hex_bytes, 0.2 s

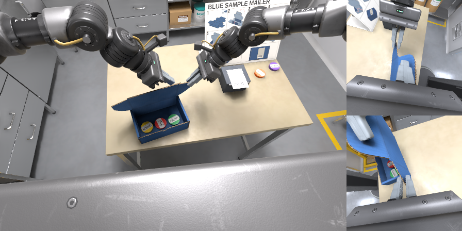R 68 545 427, -60 79 -13, -16 3 99, 10. L -10 470 373, 61 78 13, 20 1 -98, 0. Base. Head -6 63. Camera 1577, 0 89 45, 100 0 0

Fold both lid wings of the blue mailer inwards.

7F57FE7F98087FD80BEE874385F8F5800800800FFB800800800800800
